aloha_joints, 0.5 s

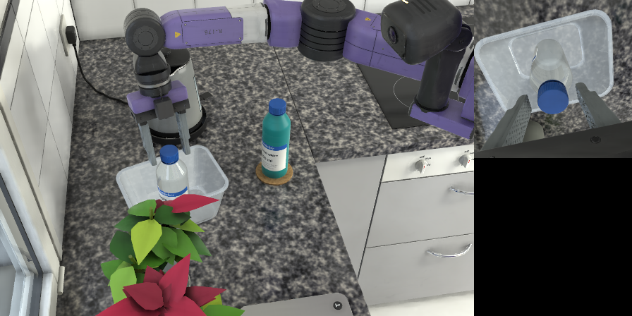R joints -2 92 -88 46 -77 96 -102, 889 308 190, -21 11 -97, -48 -88 0, 63. Torso joints 498. Camera 262 909 997, 43 -58 -69, -81 -59 -1
[-0.033, 1.597, -1.528, 0.811, -1.347, 1.673, -1.779, 0.57, 0.498]

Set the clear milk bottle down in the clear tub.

[-0.035, 1.668, -1.500, 0.802, -1.314, 1.742, -1.766, 0.63, 0.498]
